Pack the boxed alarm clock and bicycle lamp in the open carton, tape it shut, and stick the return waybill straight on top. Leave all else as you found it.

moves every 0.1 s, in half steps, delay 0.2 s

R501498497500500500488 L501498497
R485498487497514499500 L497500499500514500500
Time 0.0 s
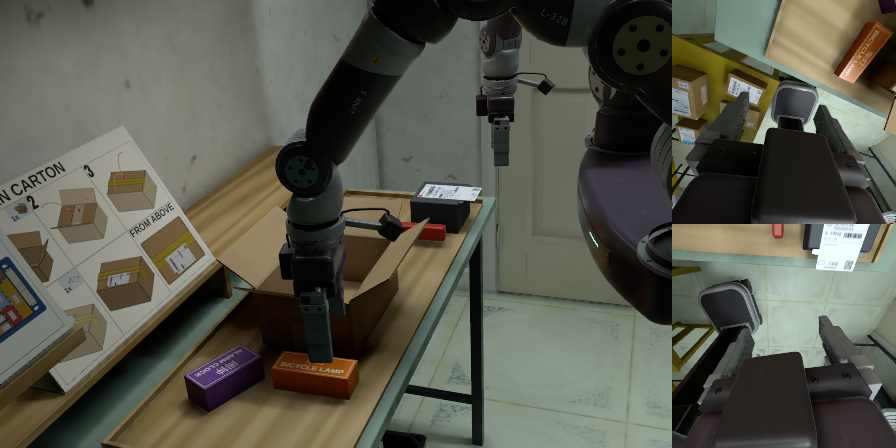C524 R570632606500600501515500599094e585517569 L485628447499600500515500599094e533521438

R457500470496538495481 L494502501500538500500
R438502458493552494500 L489504501500552500500
R434502454491554495489 L487506500502556499500
R434502454491554495500 L487504502503554501500
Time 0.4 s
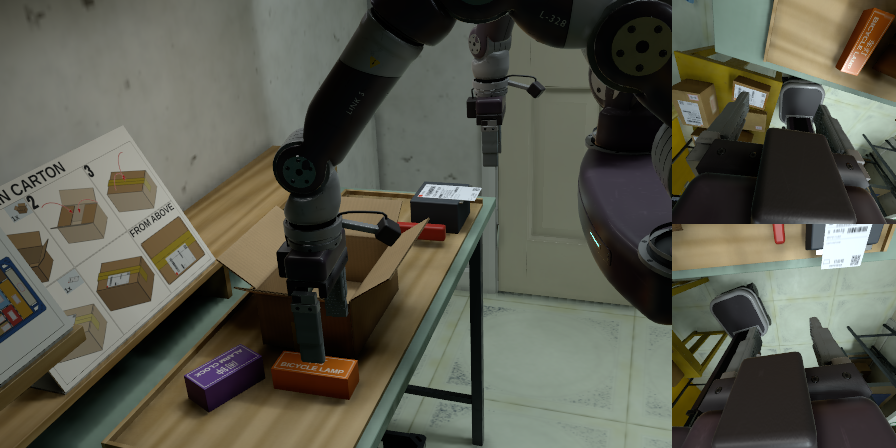C524 R562632601502600497538502593070e580517567 L484629448499600500537500593094e532523439

R434502454491556495488 L492502502501554502497
R434502454491556495500 L492502502500556500500
R433502452492556497488 L489504501500556500500
R434502454492556497500 L487504502500554500500
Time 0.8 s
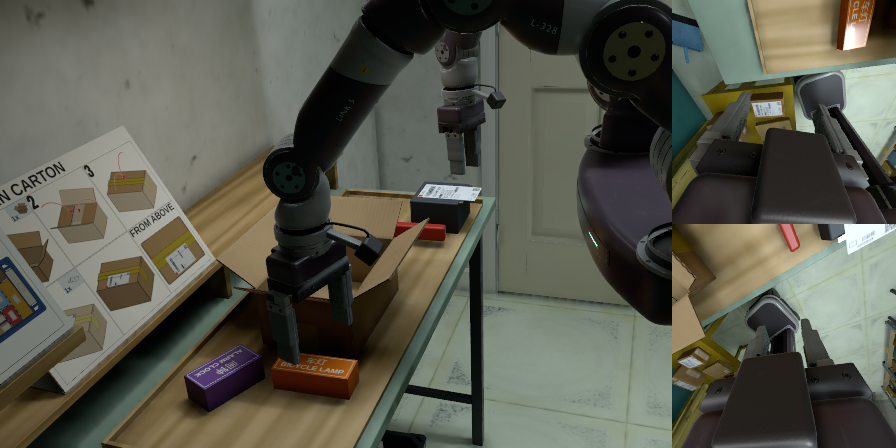C524 R547633591504599490572505569047e571520565 L481630448500600500572500569091e530525439

R434502454491556495488 L487504502500554500500
R432502455491556495500 L489504501501554502500
R432502455492554497489 L489504501501554502497
R432500455492556497500 L490504502500556500500
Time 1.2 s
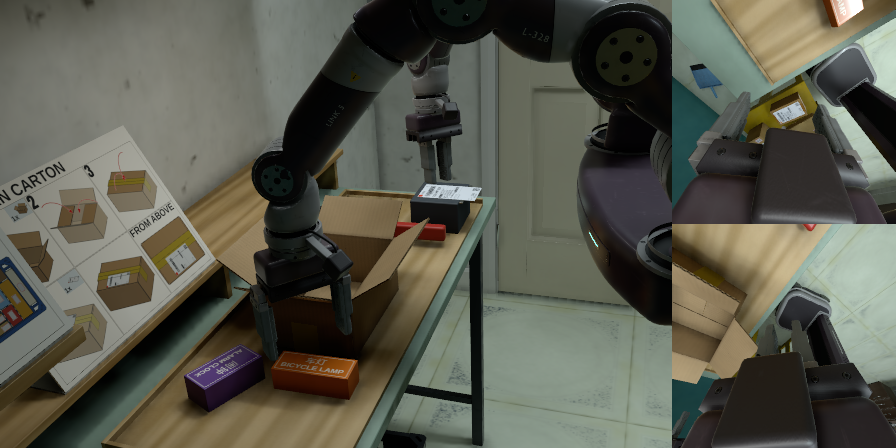C524 R533634582502598483594504534023e562523562 L478631449500600500594500534091e529527440

R430500456492556497488 L490502502500556500500
R430502456490556498500 L489502501500554500500
R430502456490556498500 L489504501500554500500
R449500467493542499500 L487504502503554501500
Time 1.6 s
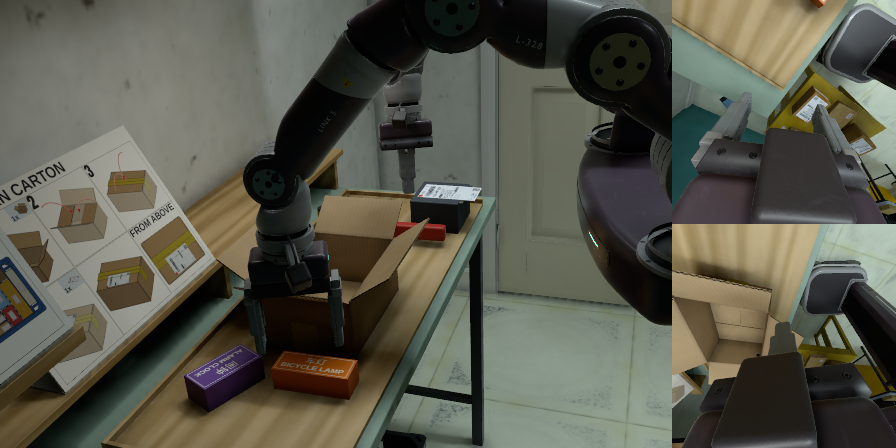C524 R517635572497597477600502493000e555526558 L475632450500600500600500493088e527529440

R477498484497518499500 L490504502503554501497
L490502502500556500497
L490502502500556500500
L494502501501540502500
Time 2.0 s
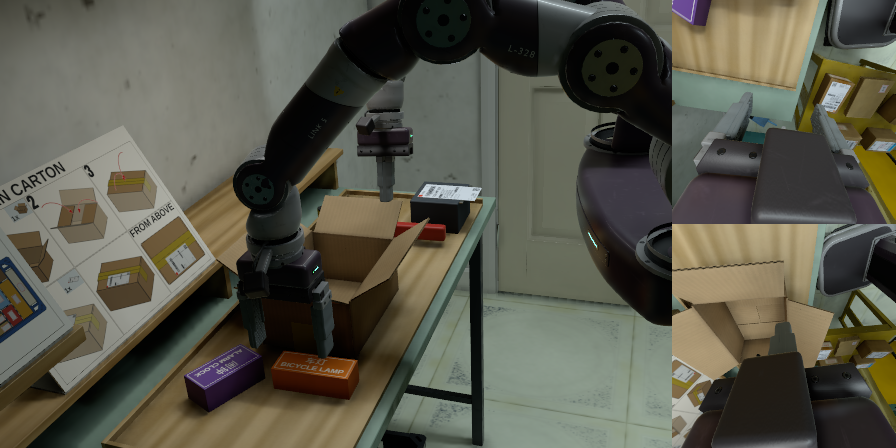C524 R510635568494597475597499474000e552527557 L472633450500600500588500453085e525532441

L497500499
hold
L502498499500500500500
hold
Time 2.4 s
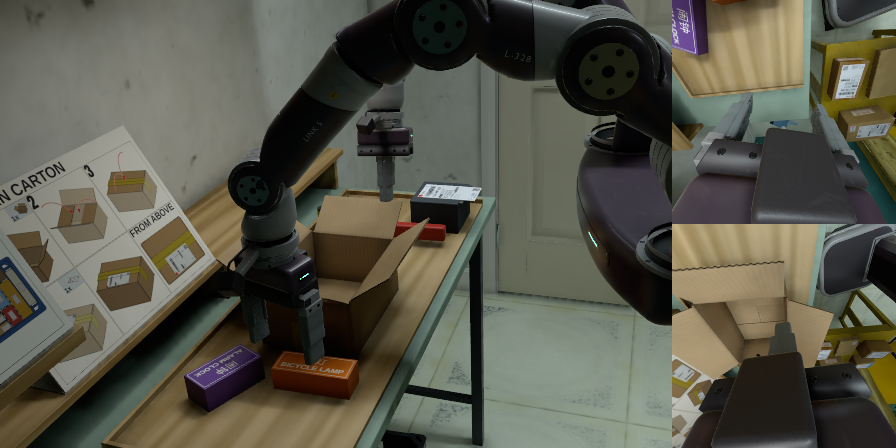C524 R510635568494597475597500474000e552527557 L471634451500600500578500437085e524533441

hold
hold
L503498496
R503496496
hold
R504498498 L504498498
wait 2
B501499499
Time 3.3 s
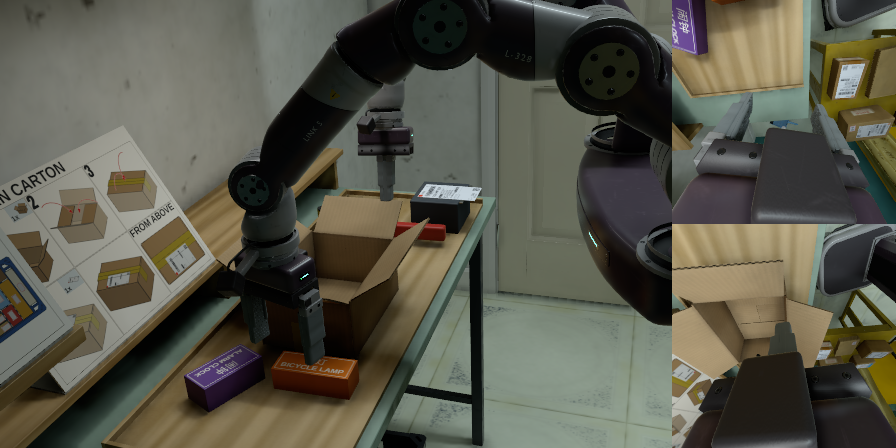C524 R511635568494597475597500474000e553527557 L471634451500600500578500438085e524533441

B508494496
B519486489
B531477482
B539470477
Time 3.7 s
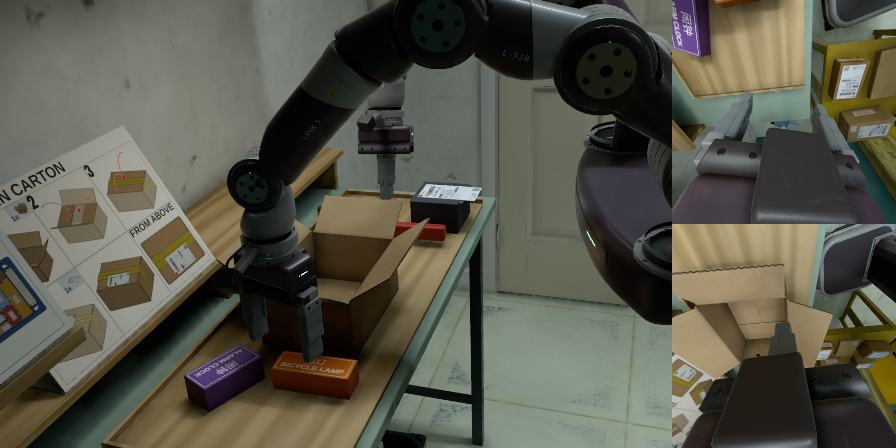C524 R510634572493597476596500473000e550527561 L469633455500600501577501436085e520533445

B543467475
B543467475
B539471478
B530477483
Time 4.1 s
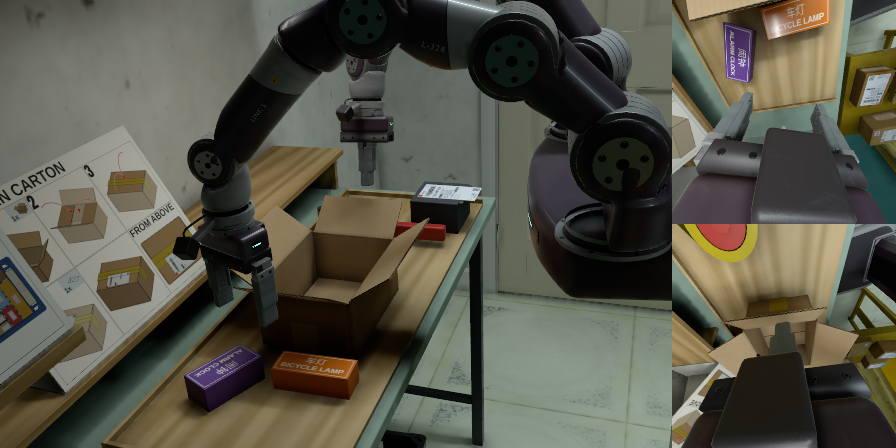C524 R500635597492597475594499466000e541527581 L451634483500600500572500431085e503533468

B518487489
hold
hold
hold
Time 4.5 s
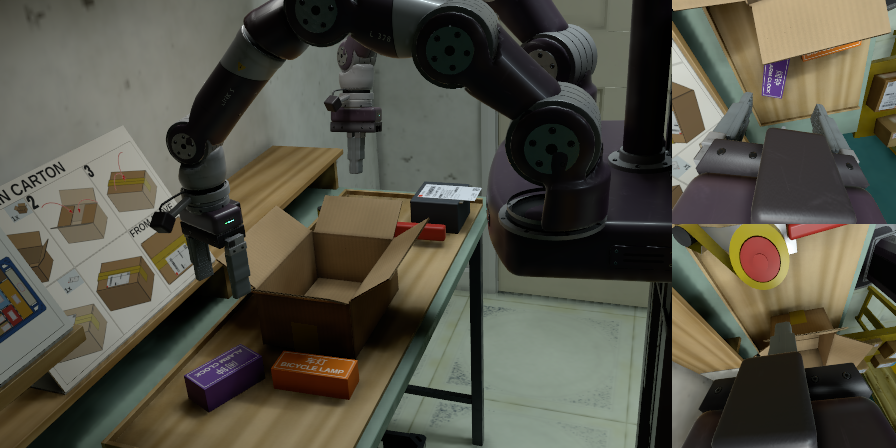C524 R497635609491597476593500463000e538526591 L444634497500600500570500428085e496532479

hold
hold
hold
hold
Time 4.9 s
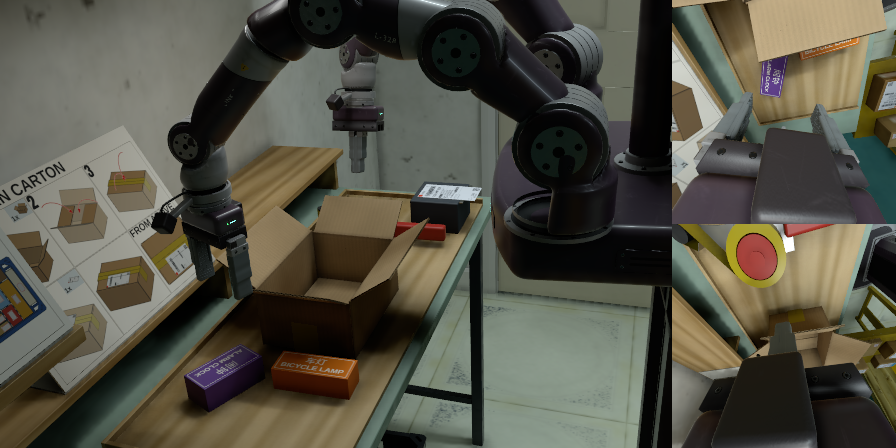C524 R498635607491597476593500463000e538527591 L444634496500600500570500428085e496533479

hold
hold
hold
L492544503
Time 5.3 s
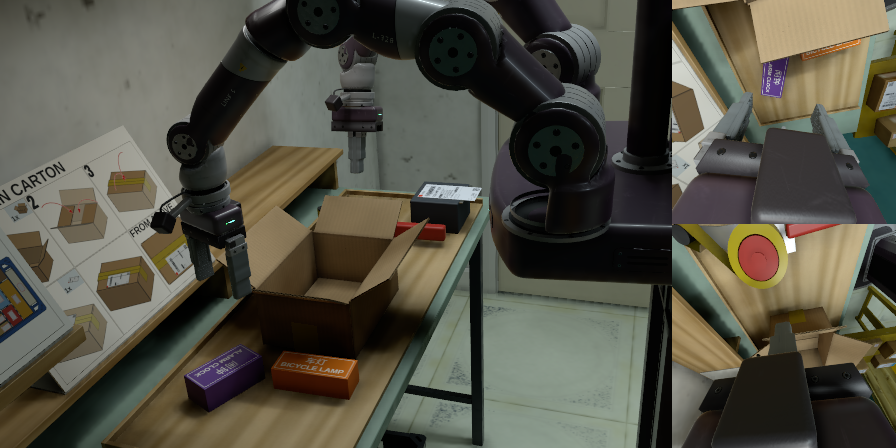C524 R498635607490597476593500463000e538527591 L444633496500600500570500429085e496533479

L487588506500502500500
L483608506
L483606506
L485604507501502502500
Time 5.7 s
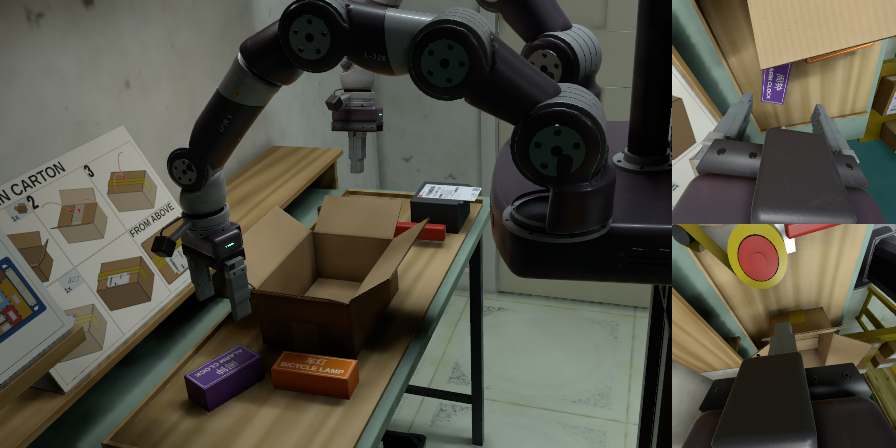C524 R497635608491597476593500463000e538527591 L441649497501600500569499428085e490545481

L487598506
L492562503
hold
L502500499
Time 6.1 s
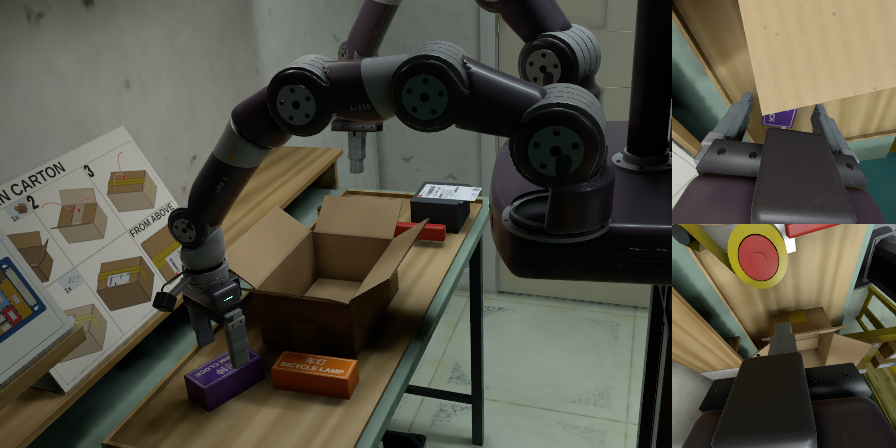C524 R497635607491597476593500463000e538527591 L438668498501600500569499427085e486563483

hold
L502500499
L502508499
L502518499
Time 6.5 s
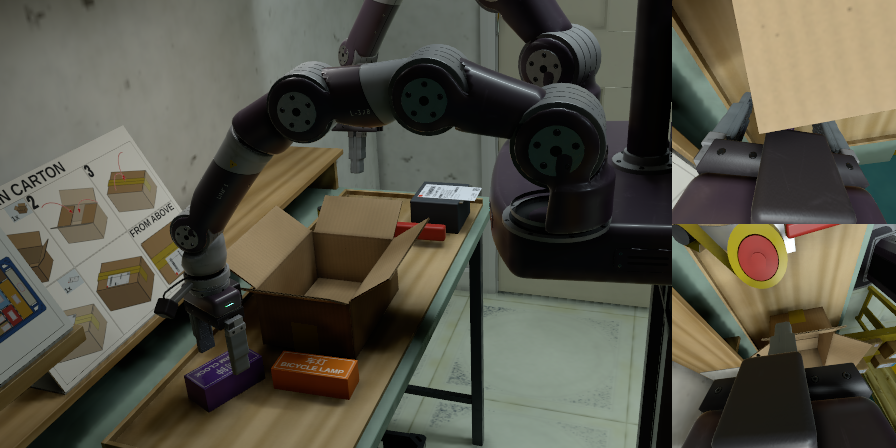C524 R498635607491597476593500463000e538527591 L438668499500600500569500427085e486563483

L502542499
L502558499
L503542498
hold
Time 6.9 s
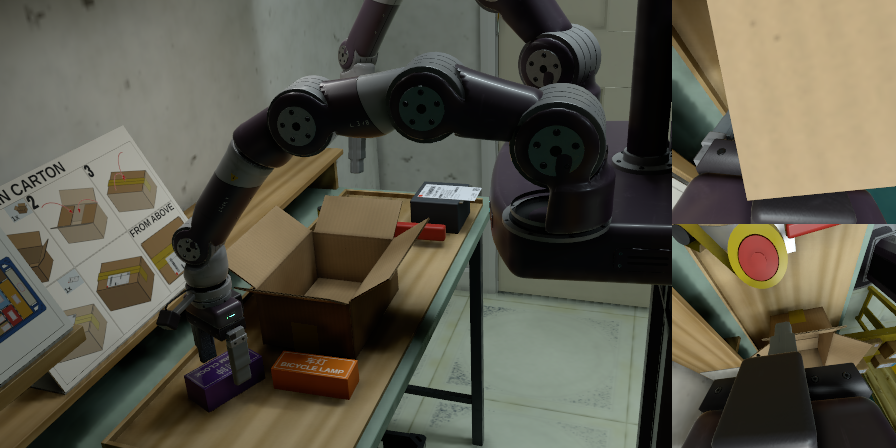C524 R498635608491597476593500463000e538527591 L438677499501600500569500427085e485571483

hold
hold
hold
L502498499500500500460
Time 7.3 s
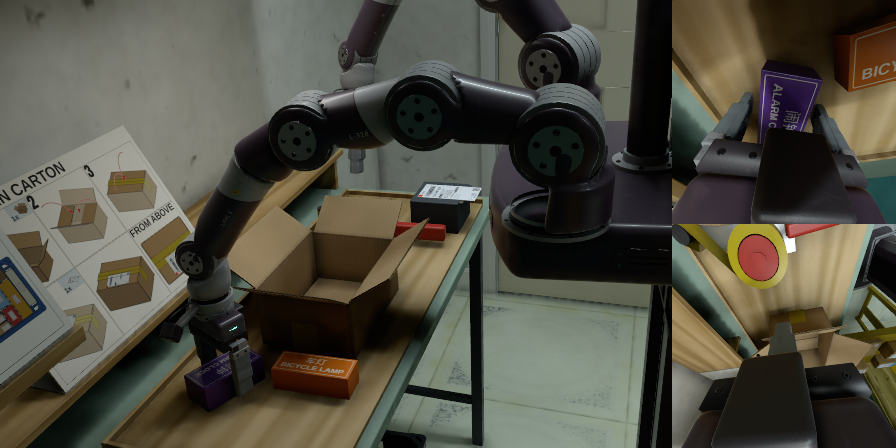C524 R498635607491597476593500463000e538527591 L438679499500600500569500427085e485572483

L502498499500500500460
L502498499500500500460
L502498499500500500460
L502498499501500502490
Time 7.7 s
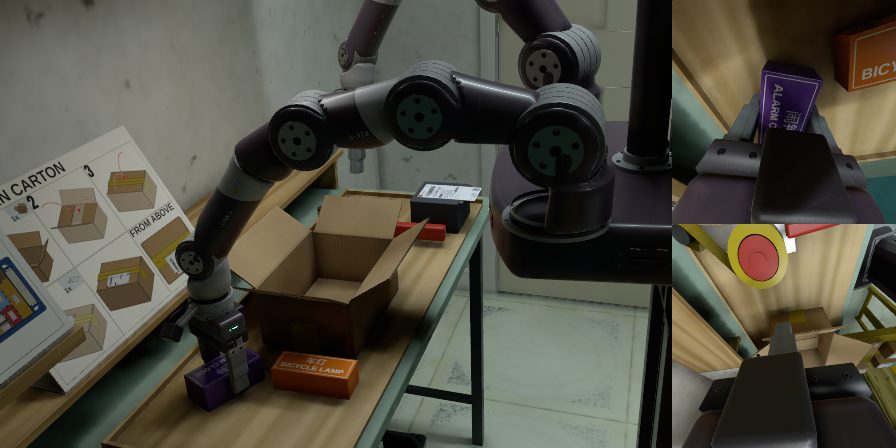C524 R497635608491597476593500463000e538527591 L438679499500600500569500427062e485572483

L502498499501500502490
L502500499500500500490
hold
hold
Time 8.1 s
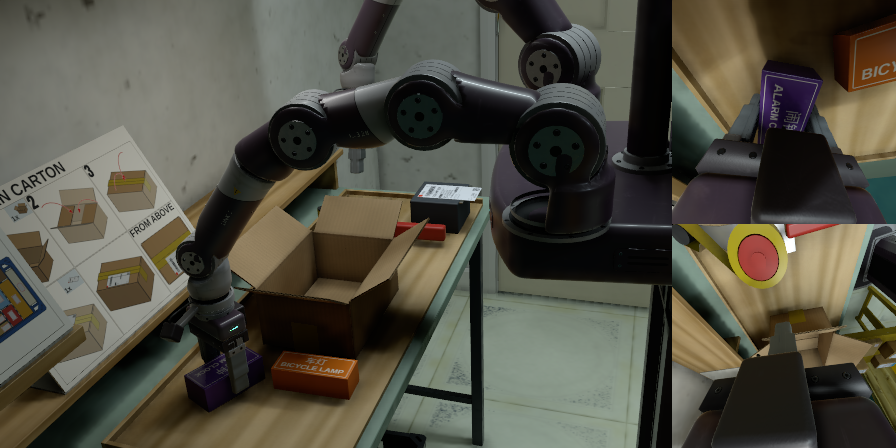C524 R498635607491597476593500463000e538527591 L438679499500600500569500427062e485572483

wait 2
L494460480
L486420464500498500500
L487394468500486500500
L497390483500476500500
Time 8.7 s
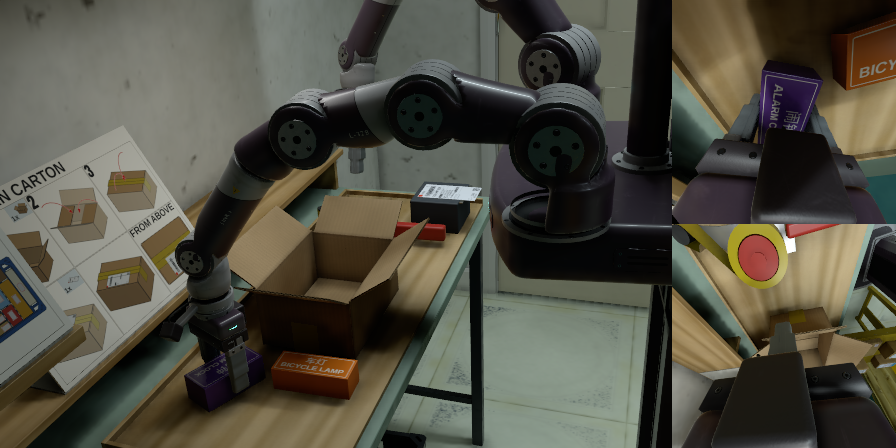C524 R497635608491597476593500463000e538527591 L437673496500600500569500427062e485565481

L498388494500472500500
L499390498499470498500
L503394505499468498500
L509404511500468500500
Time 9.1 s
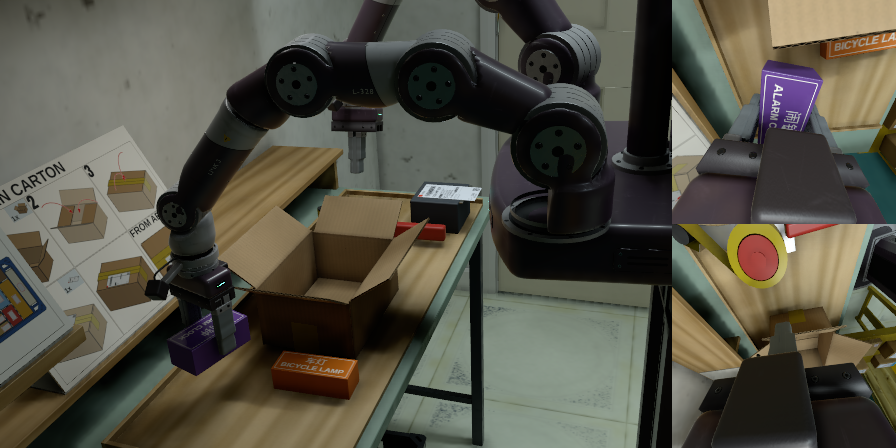C524 R498635607491597476593500463000e538527591 L436651493500600500580501440062e488547478

L520422525500462500500
L533442538499454498500
L544464555499450498500
L554482567500446500500
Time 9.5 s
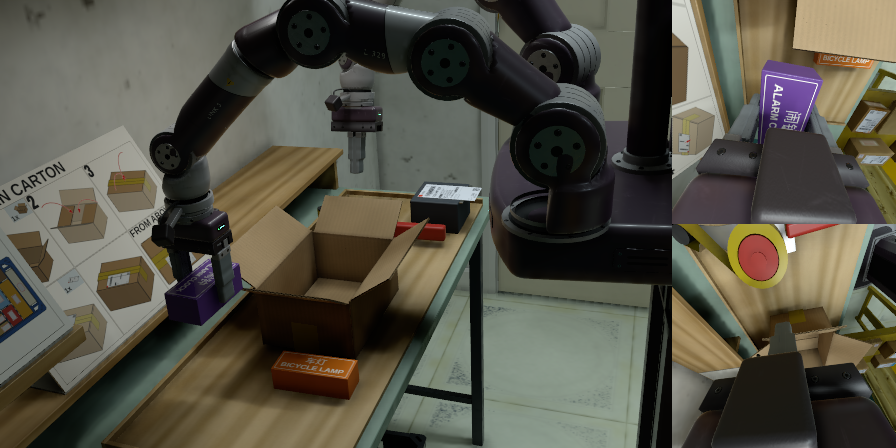C524 R497635607491597476593500463000e538527591 L439633497500600500593500464062e495535480

L560490576500444500500
L561494577500444500500
L563498576500446500500
L563502576500446500500
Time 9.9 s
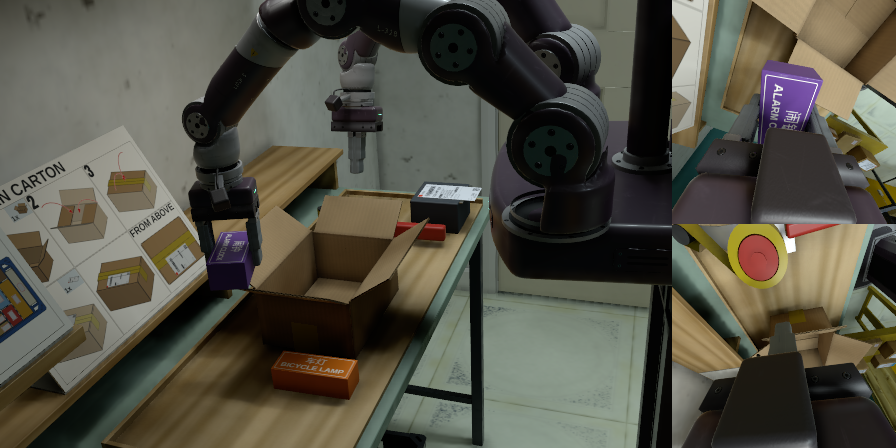C524 R497635608491597476593500463000e538527591 L451630512500600500600500504062e502530489

L563508576502444499500
L563514576502444499500
L561518575500446500500
L560522573500444500500
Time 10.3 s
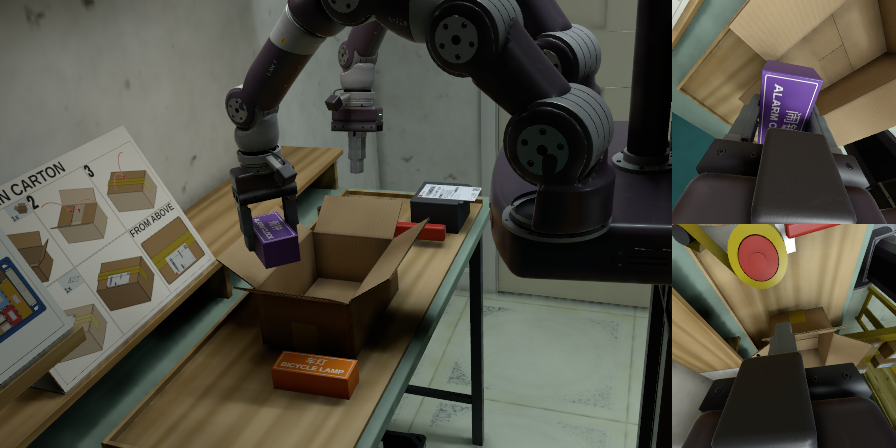C524 R498635608491597476593500463000e538527591 L464632529500600500589500545062e508531499

L560524573501444502500
L559524574503446501500
L559526574503446501500
L555522569503448501500
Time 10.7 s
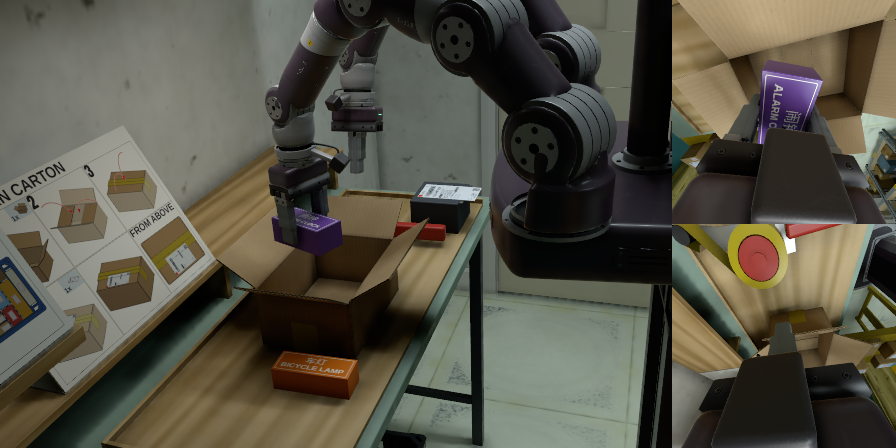C524 R497635608491597476593500463000e538527591 L477637546500600499563501577062e514535509

L537512543500468500500
L514502515
hold
L500498496503500501500
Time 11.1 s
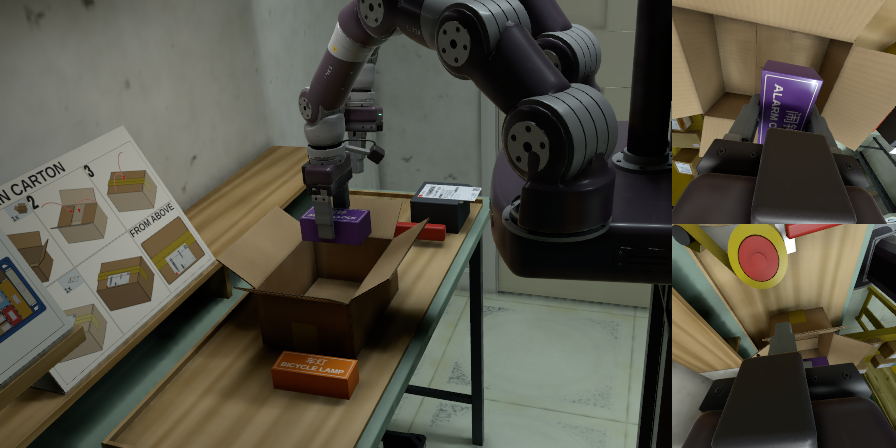C524 R498635608491597476593500463000e538527591 L486642558500600499538501593062e518539515

hold
L502496499500500500500
hold
hold
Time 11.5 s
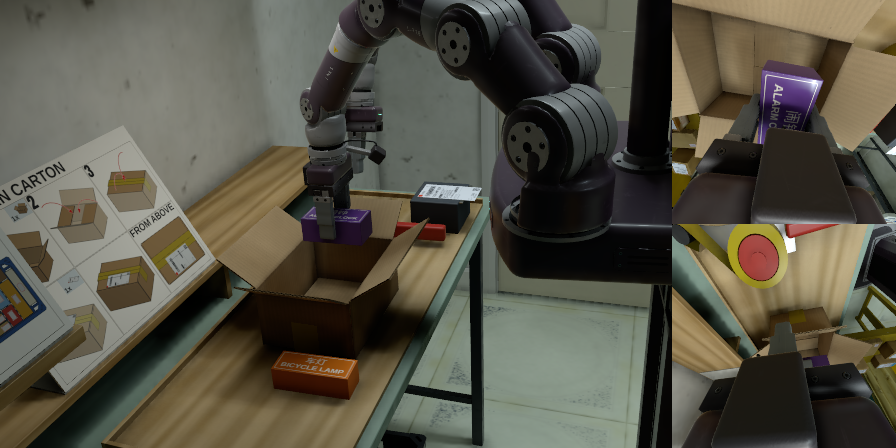C524 R497635607491597476593500463000e538527591 L486642557500600500538500593062e518539515

L501538497
L501580497
L501598497
L501596497
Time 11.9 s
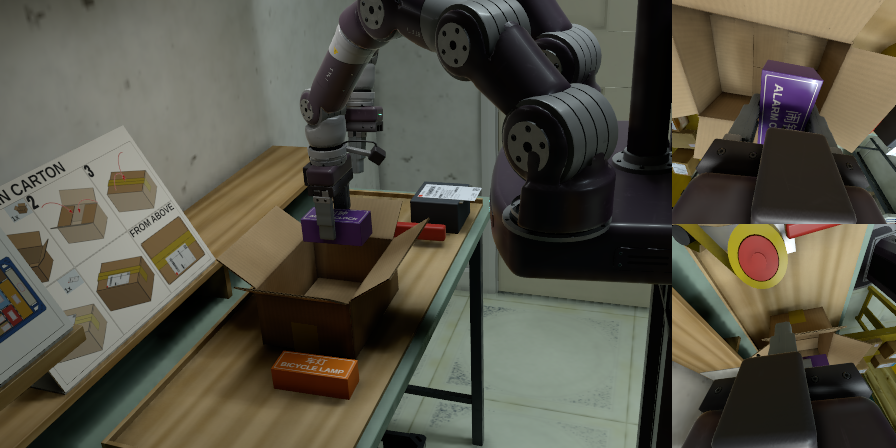C524 R498635608490597476593500463000e538527591 L486648557500600499538500593062e516546517

L502594496
L502586496
L502564496
L502540496
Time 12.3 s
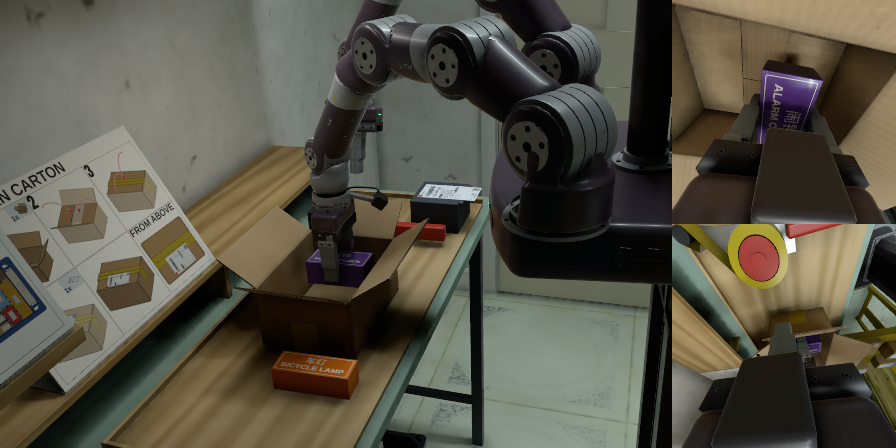C524 R497635608491597476593500463000e538527591 L486669557501600499538500593062e514562521

L502518499
hold
hold
hold
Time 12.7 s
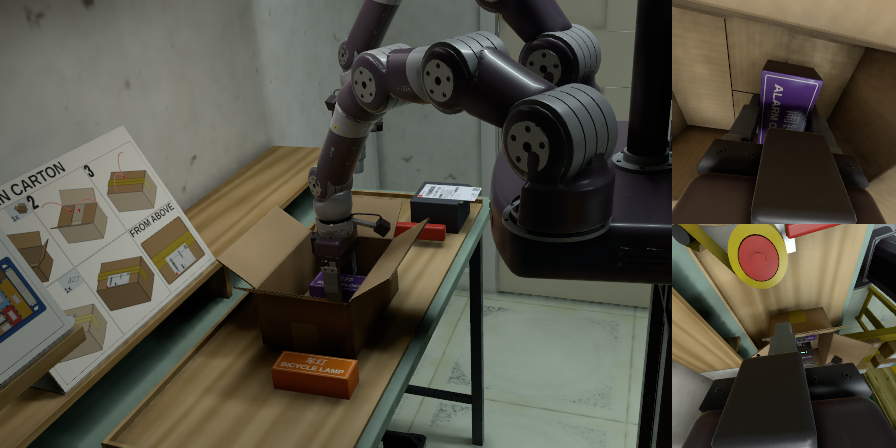C524 R498635607491597476593500463000e538527591 L486677558500600500538500593062e513567521

L502500496499500498512
hold
hold
hold
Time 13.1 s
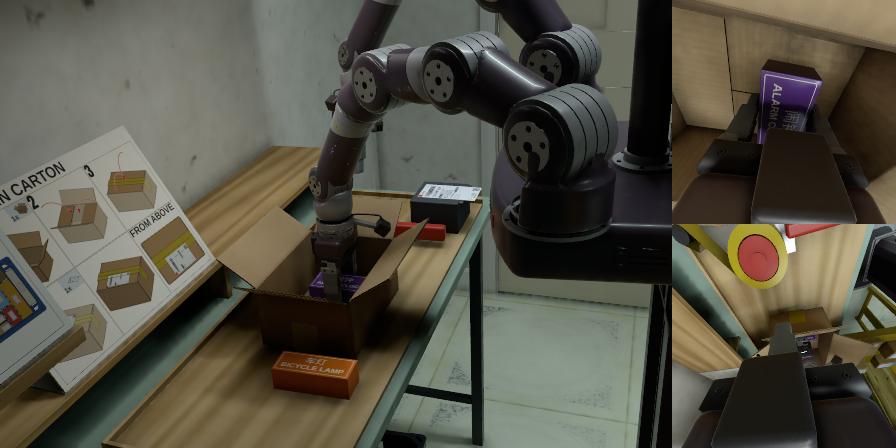C524 R497635608491597476593500463000e538527591 L486677557500600500538500593074e513567521

L501474497
L501434497
L499412487
L495416465
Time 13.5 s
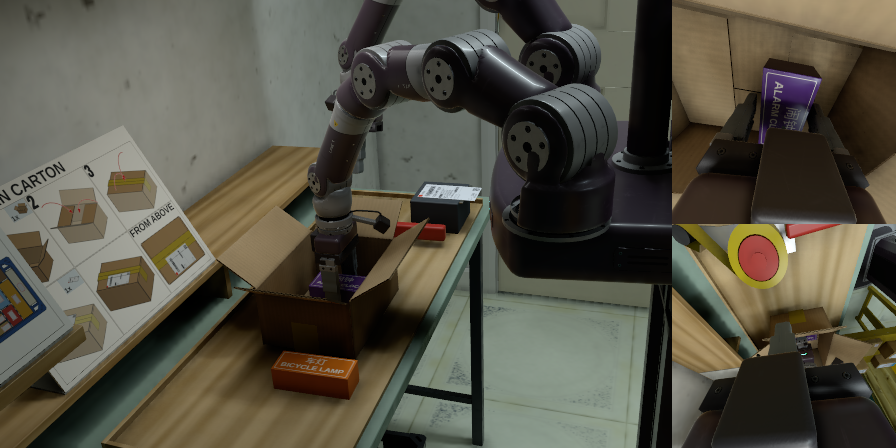C524 R497635608491597476593500463000e538527591 L486671557500600500538500593074e514561520

L487428442
L483436425
L483442416500498500503
L482444412
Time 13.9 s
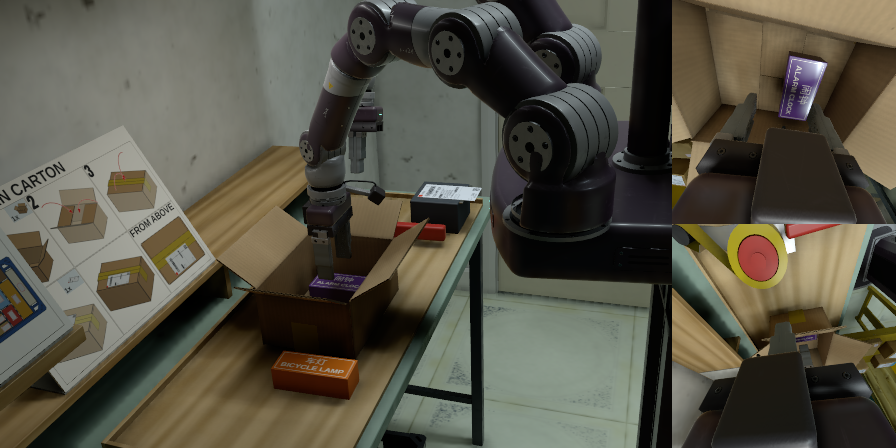C524 R498635608491597476593500463000e538527591 L483655547500600501538500593074e513544513

L480444413
L480444413
L482448412
L481456410
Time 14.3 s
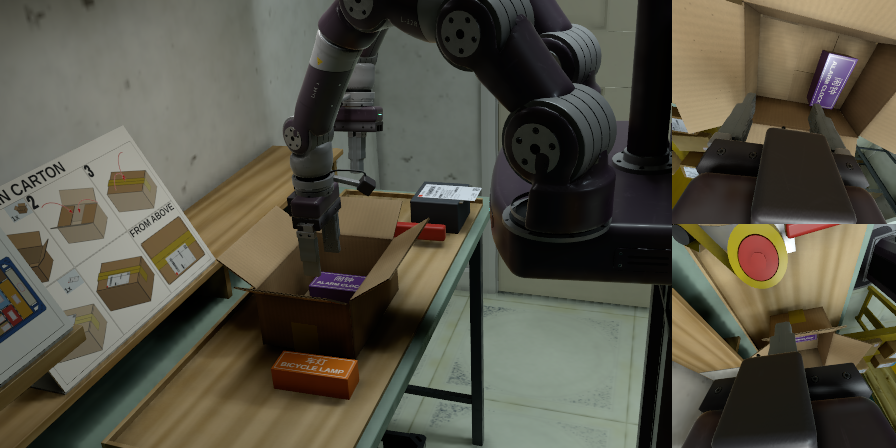C524 R498635608491597476593500463000e538527591 L479643529500600501537499593077e512531500

L481466406
L480476404497498499500
L478486402
L477496401
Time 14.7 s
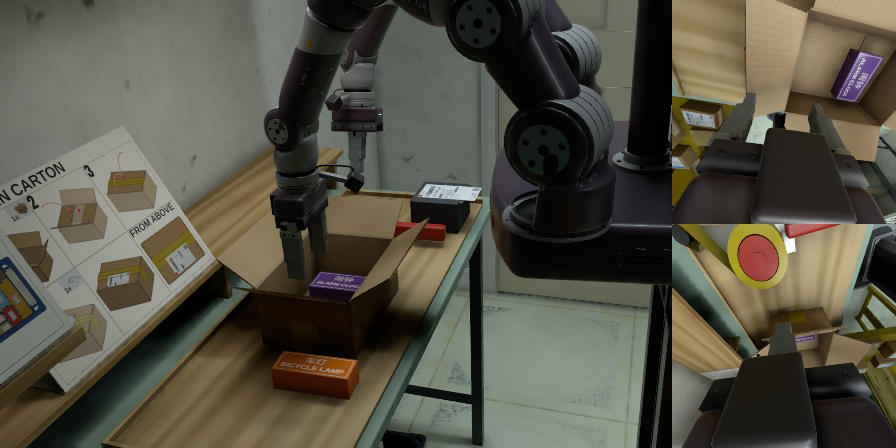C524 R498635608491597476593500463000e538527591 L475636509500600501537499593077e511523488

L480508404500498500500
L483520414
L485538427497498499500
L488558439497498499500
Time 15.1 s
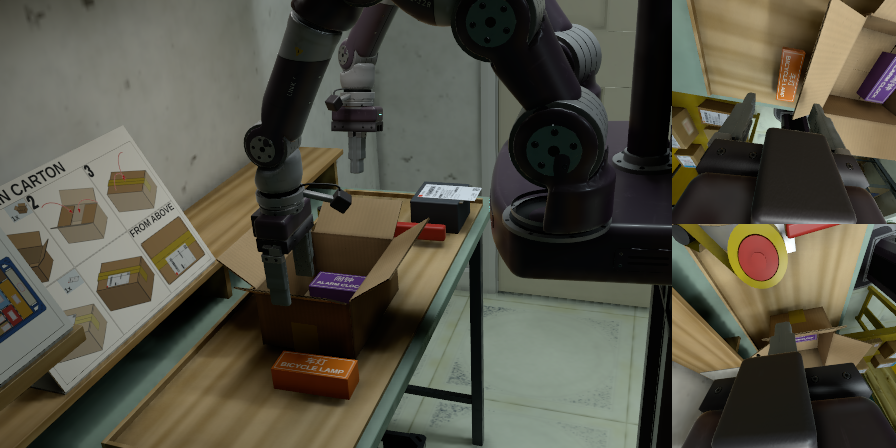C524 R498635607491597476593500463000e538527591 L470637489500600501536499593077e507522476

L491576452498498501500
L494588461
L496594467499498503500
L494596468
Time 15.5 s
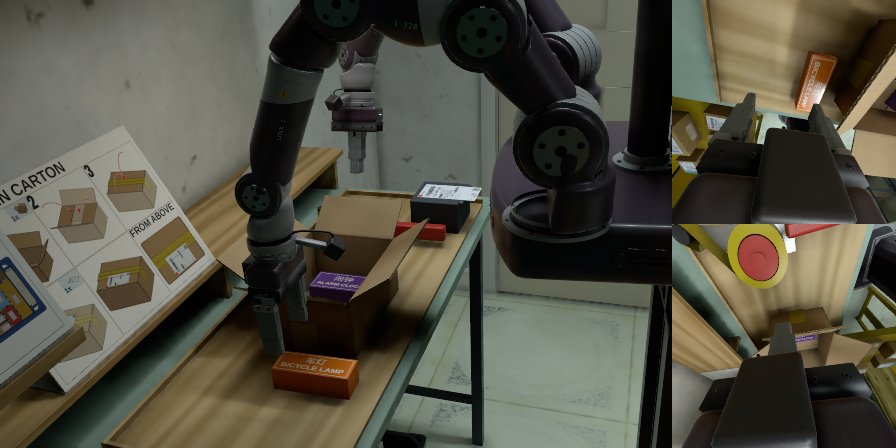C524 R497635607490597476593500463000e538527591 L467653479501600500534499594077e498534472

L497574476
L500536488
hold
L502498499
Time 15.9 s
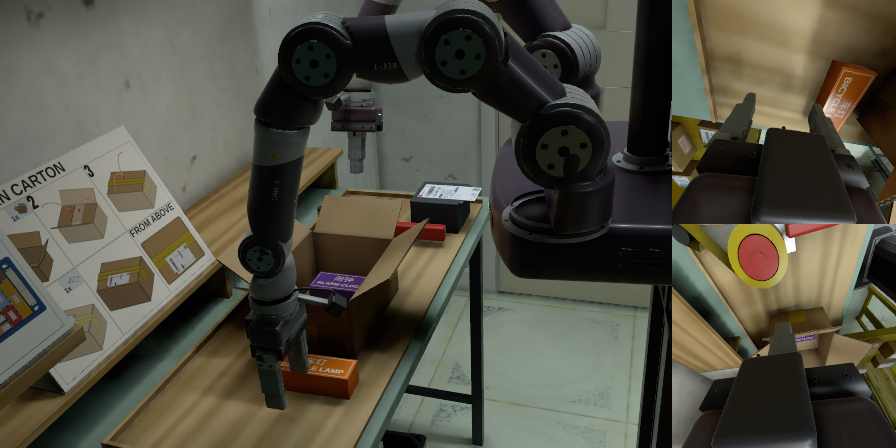C524 R497635607491597476593500463000e538527591 L466668474500600500534499594077e492546470

hold
L506500510
L515500535
L520486551
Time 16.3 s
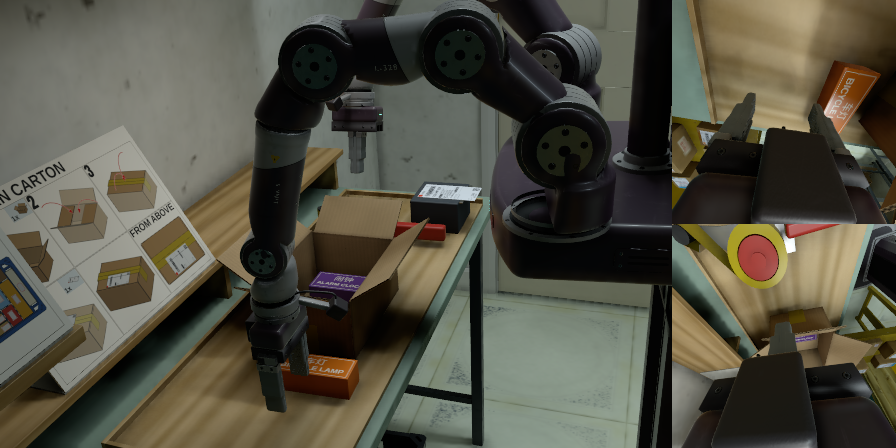C524 R498635607491597476593500463000e538527591 L466668475500600500534500594077e492546471

L521466548
L521456544
L522460545
L522476545
